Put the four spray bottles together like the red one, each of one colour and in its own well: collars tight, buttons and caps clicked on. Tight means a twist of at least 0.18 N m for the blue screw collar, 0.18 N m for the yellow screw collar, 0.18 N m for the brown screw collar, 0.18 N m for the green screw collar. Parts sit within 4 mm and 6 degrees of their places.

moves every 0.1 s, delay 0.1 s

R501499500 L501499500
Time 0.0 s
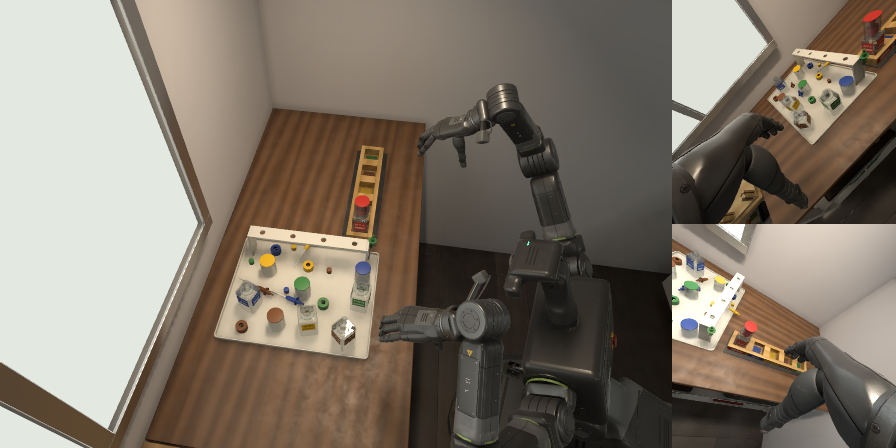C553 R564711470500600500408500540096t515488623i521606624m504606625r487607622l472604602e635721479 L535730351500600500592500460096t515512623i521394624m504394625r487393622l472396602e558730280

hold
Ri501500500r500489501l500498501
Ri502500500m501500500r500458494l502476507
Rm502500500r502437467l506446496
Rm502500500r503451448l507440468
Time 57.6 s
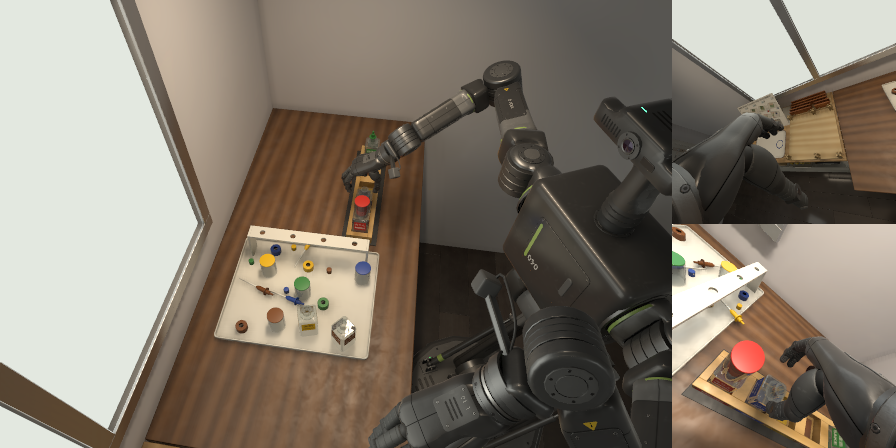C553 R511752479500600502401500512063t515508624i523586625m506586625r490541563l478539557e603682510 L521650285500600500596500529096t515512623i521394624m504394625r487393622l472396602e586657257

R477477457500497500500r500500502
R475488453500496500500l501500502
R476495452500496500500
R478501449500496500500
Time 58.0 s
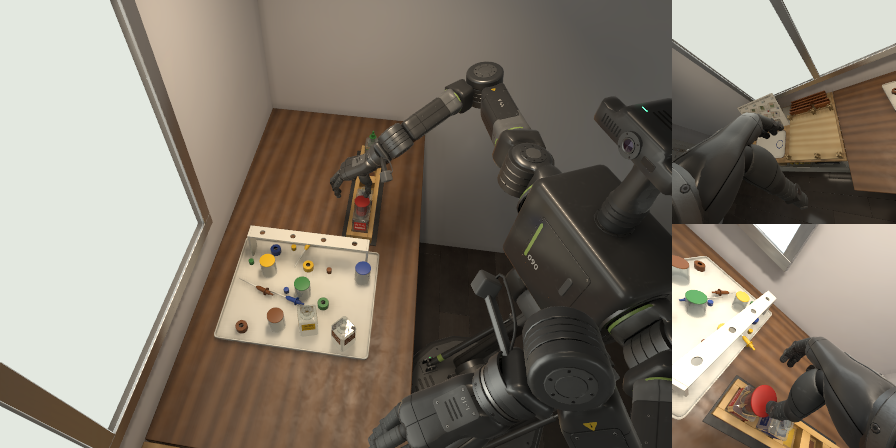C553 R502744462500600502400500507063t515508624i523586625m506586625r490541565l479539559e584682508 L520650285500600500596500529096t515512623i521394624m504394625r487393622l472396602e586657257

R481504448500496500500
R483506447500496500500
R485507447499496501500
R486508447499496501500
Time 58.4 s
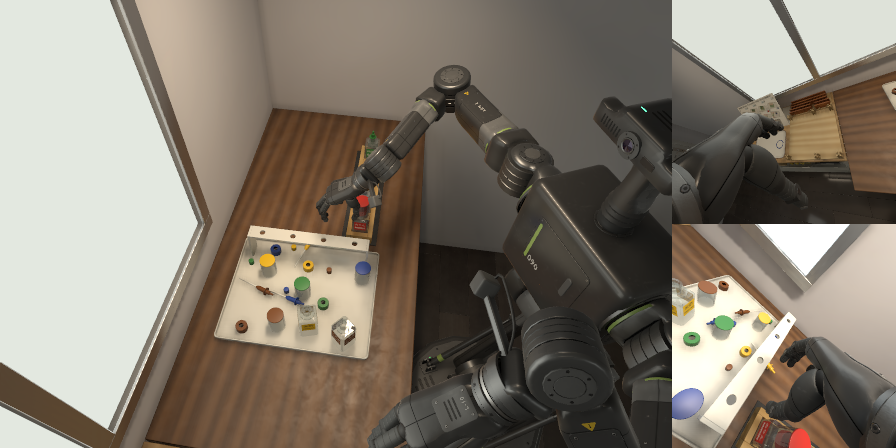C553 R494746440501600502400501501063t515508624i523586625m506586625r490541566l479539560e562683501 L520650285500600500596500529096t515512623i521394624m504394625r487393622l472396602e586657257

R486507448500496500500
R486507448500496500500e454501468
R485507449500496501500e457502464
R483507448499496501500e459503460
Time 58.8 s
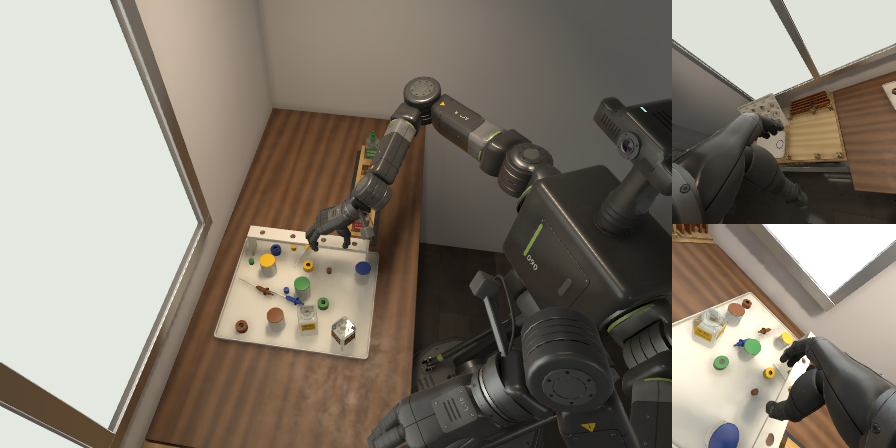C553 R488750418500600501400500496063t515508624i523586625m506586625r490541566l479539560e543684488 L520650284501600500596500529096t515512623i521394624m504394625r487393622l472396602e586657257

R483508449499496500500e463503459
R483508451500496500500
R483508451500496501500
R484508456499497501500
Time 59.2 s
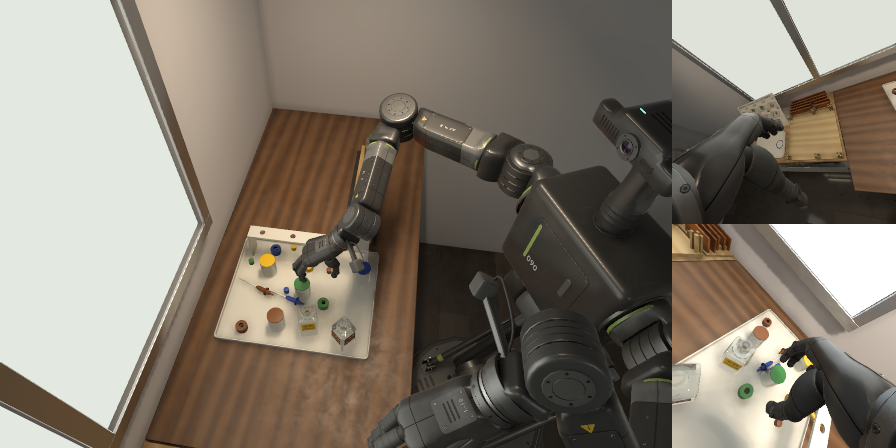C553 R480753397501600501401501490063t515508624i523586625m506586625r490541566l479539560e529686470 L520650284501600500596500529096t515512623i521394624m504394625r487393622l472396602e586657257

R486507463499497500500
R491505475
R495502485500499501500
R498500494
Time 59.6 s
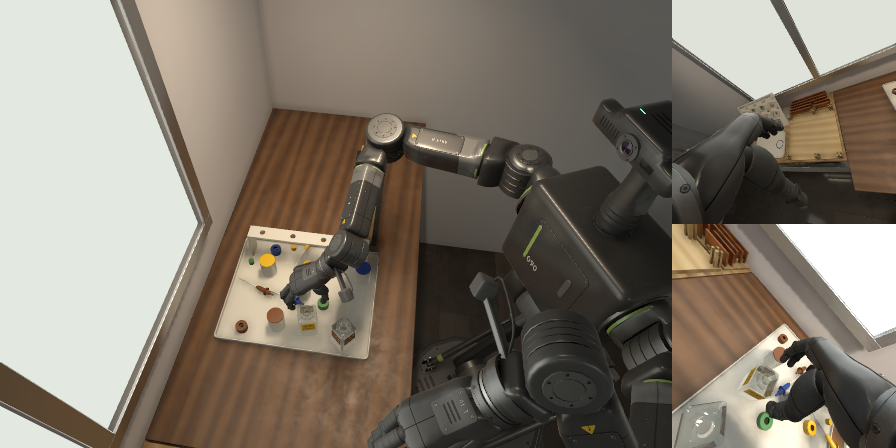C553 R475757383501600501401501487063t515508624i523586625m506586625r490541566l479539560e523688459 L520650284501600500596500529096t515512623i521394624m504394625r487393622l472396602e586657257

R500499498
hold
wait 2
R501499501
R502499502
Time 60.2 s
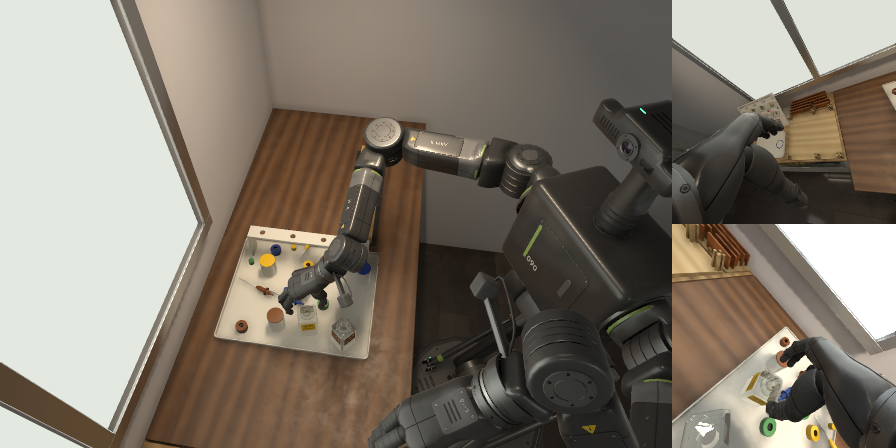C553 R474757382500600500401500486063t515508624i523586625m506586625r490541566l479539560e523688459 L520650284500600500596500529096t515512623i521394624m504394625r487393622l472396602e586657257

R502499503
R502499502
hold
hold
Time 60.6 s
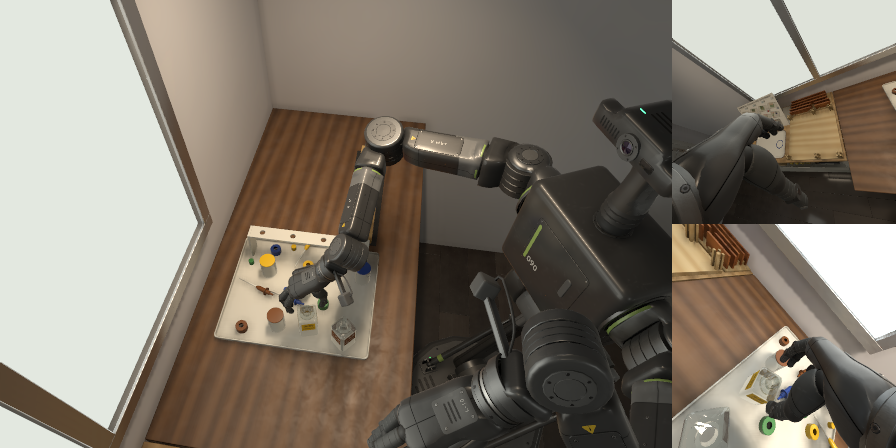C553 R475757383500600500401500486063t515508624i523586625m506586625r490541566l479539560e524688459 L520650284501600500596500529096t515512623i521394624m504394625r487393622l472396602e586657257

R501503500
R501508500
R501515500
R501520500e499507496
R501521501
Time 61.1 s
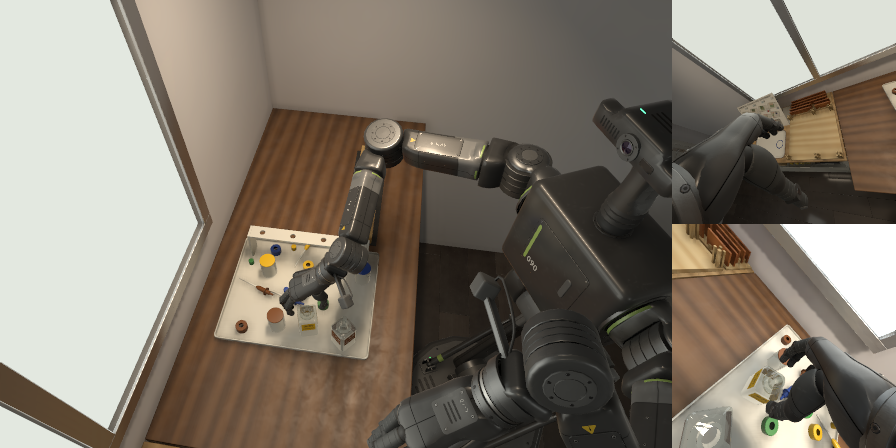C553 R475761382500600500401500486063t515508624i523586625m506586625r490541566l479539560e523691458 L520650284501600500596500529096t515512623i521394624m504394625r487393622l472396602e586657257

R501519501t500503500i500497500m500497500
R501513501t500505500i500495500m500495500
R501507500t500505500i500495500m500495500
R501502500t500505500i500495500m500495500
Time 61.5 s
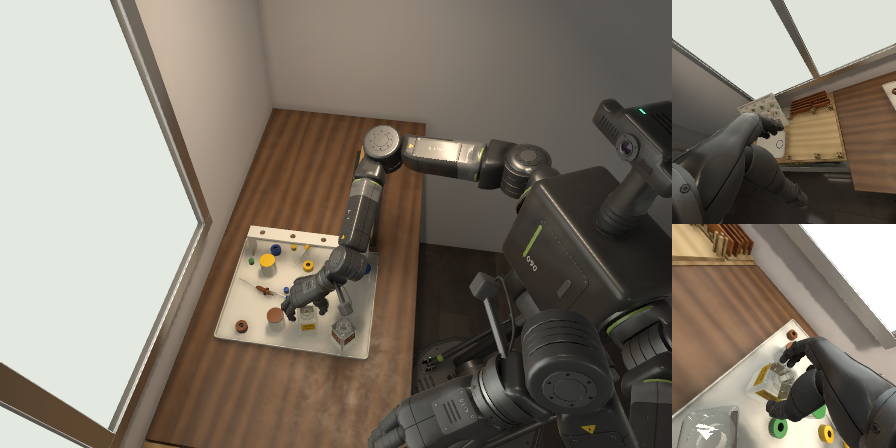C553 R475769383500600500401500486056t515511624i523582625m506583625r490541566l479539560e523694457 L520650284501600500596500529096t515512623i521394624m504394625r487393622l472396602e586657257

R501500500500499500500t500504500i500495500m500495500
Rt500504500i500495500m500495500
R500499501500501500500t500504500i500495500m500495500
Rt500502500i500499500m500499500
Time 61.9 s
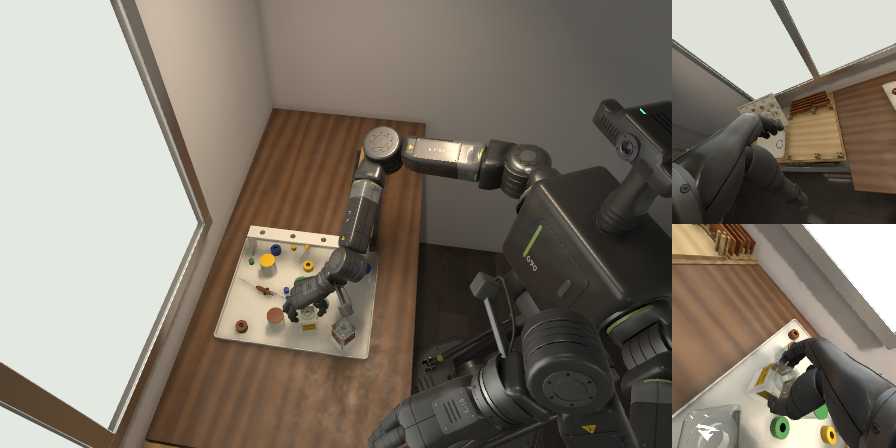C553 R475769383500600500401500486048t515514624i523577625m506577625r490541566l479539560e523694457 L520650284500600500596500529096t515512623i521394624m504394625r487393622l472396602e586657257

R501499500t500511499i500497500m500497499r500500499l500500498
Rt501519497i499493499m500493498r500500497
Rt501521496i499491498m500491497l501500497
Rt501521496i499488498m500489497r500500497
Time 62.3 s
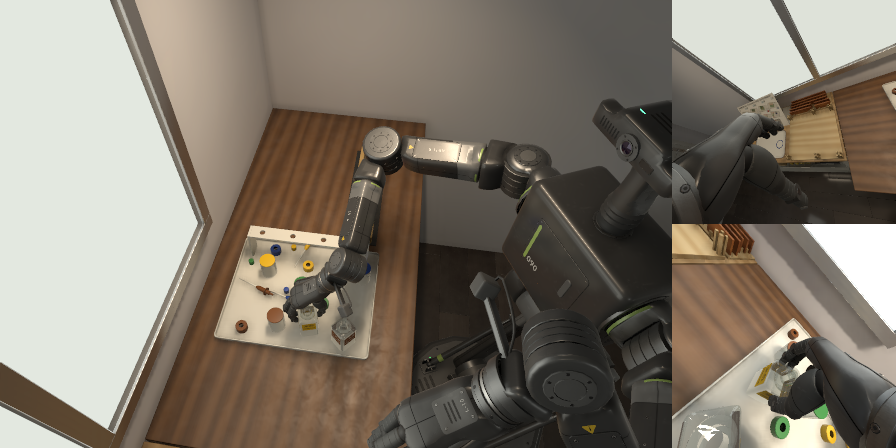C553 R475769383500600500401500487045t515517624i523576625m506577625r490541563l479539557e523694457 L520650284501600500596500529096t515512623i521394624m504394625r487393622l472396602e586657257

Rr500500497l501500497
hold
Rr499500497l500500498
Rt502521496l500500498
Rr500501497
hold
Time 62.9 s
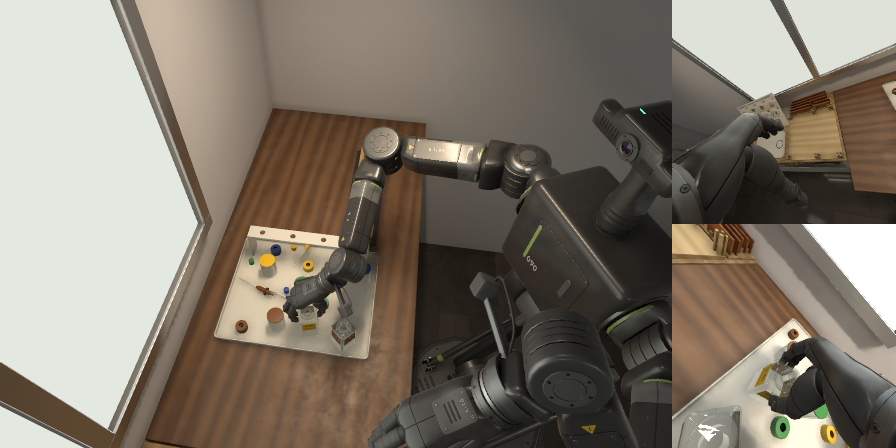C553 R475769383500600500401500487045t515517624i523576625m506576625r490541558l479539553e523694457 L520650284501600500596500529096t515512623i521394624m504394625r487393622l472396602e586657257

Rr500501498l500501499
R501496500
R501491501
R501480504r500501499l500501499
R501470509
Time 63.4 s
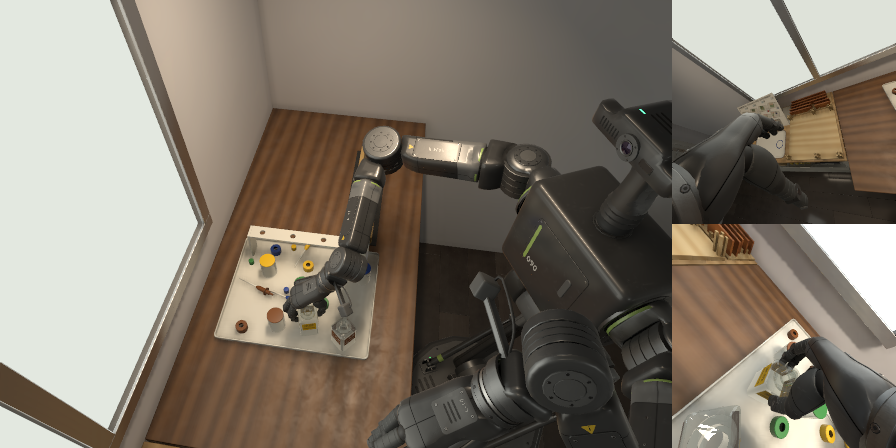C553 R475767383500600500401500487045t515517624i523576625m506576625r490542557l479540552e524693458 L520650284501600500596500529096t515512623i521394624m504394625r487393622l472396602e586657257

R501462516500501500500e506479518
R501458525500502500500e510476525
R502459533500502500500e515478531
R504465539500502500500
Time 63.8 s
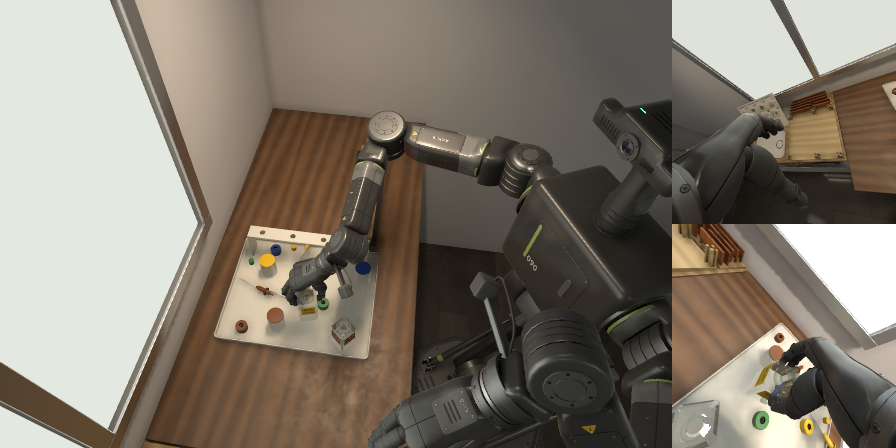C553 R475752391500600500401500488045t515517624i523576625m506576625r490542556l478541551e528684468 L520650284500600500596500529096t515512623i521394624m504394625r487393622l472396602e586657257

R504468544500503500500
R506473547500503499500
R508477549500503499500
R509480550500503500500
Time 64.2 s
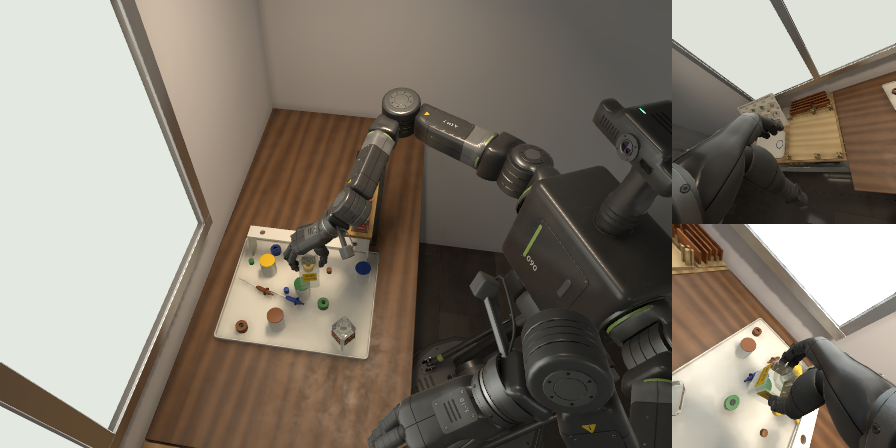C553 R477740409500600500400500492045t515516624i523576625m506576625r490542556l478541551e539680484 L520650284501600500596500529096t515512623i521394624m504394625r487393622l472396602e586657257

R510482550500503500500
R512484550500503500500
R514486551500504500500
R516488551501504500500
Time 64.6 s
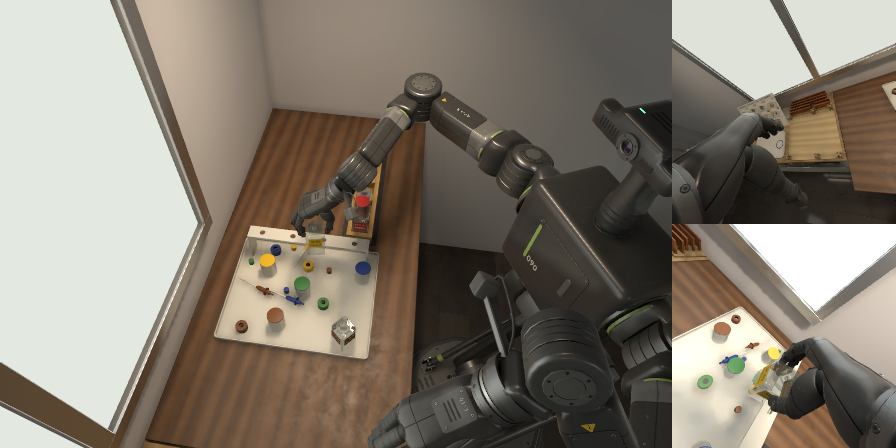C553 R481733430500600500400500497045t515516624i523576625m506576625r490542556l478541551e555680497 L520650284501600500596500529096t515512623i521394624m504394625r487393622l472396602e586657257

R517490550501503499500
R519491550500503500500
R520492549500504500500
R522494549500504500500
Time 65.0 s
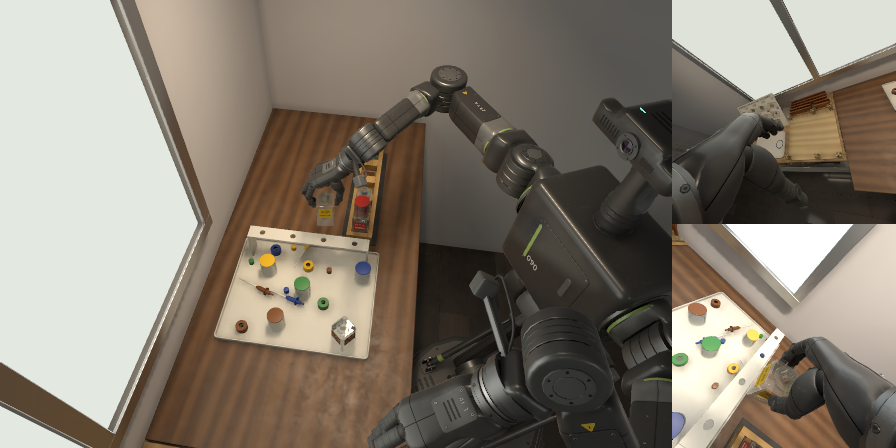C553 R488729452500600500400500502045t515516624i523576625m506576625r490542556l478541551e574682506 L520650284501600500596500529096t515512623i521394624m504394625r487393622l472396602e586657257

R523496548500503500500e545509511 Le500499500
R524498548500503500500
R525501547500503500500
R526505546501503499500
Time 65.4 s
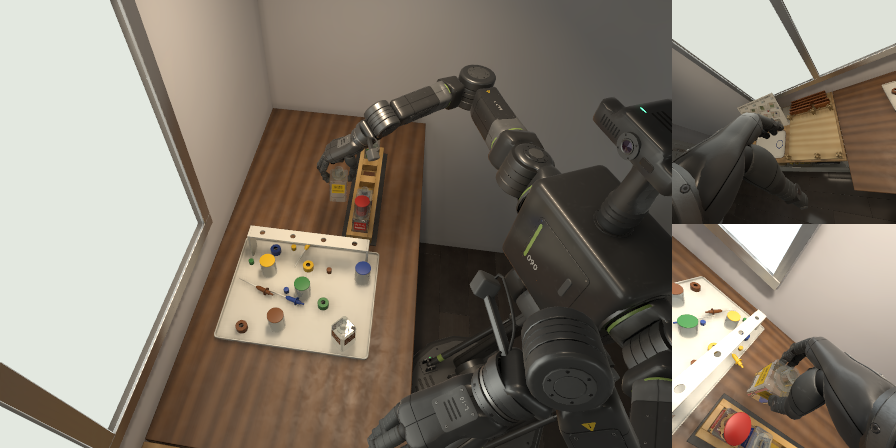C553 R497728472499600499400499507045t515516624i523576625m506576625r490542556l478541551e593685509 L520650285500600500596500529096t515512623i521394624m504394625r487393622l472396602e586657257

R527508544501503499500
R527512542500503500500e540509497
R527519541500503500500
R525525537500503500500
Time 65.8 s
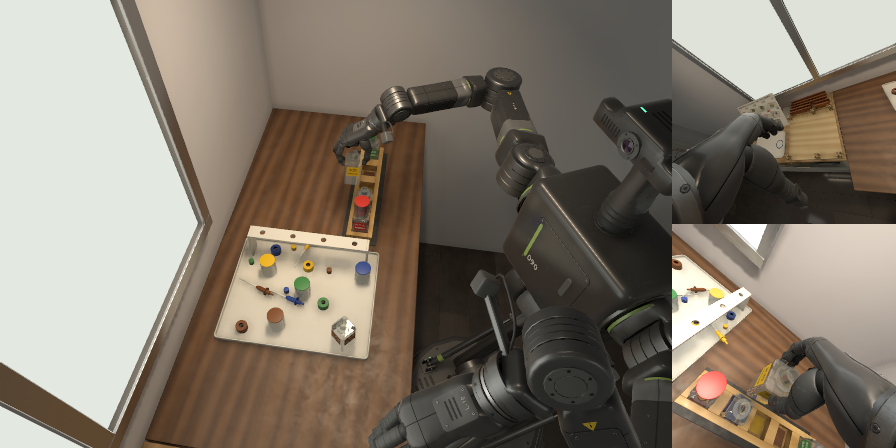C553 R508733491500600500401500511045t515516624i523576625m506576625r490542556l478541551e610688509 L520650285500600500596500529096t515512623i521394624m504394625r487393622l472396602e586657257

R522532531501503500500
R518538524501502500500e520507495
R513540517
R508537510500501500500
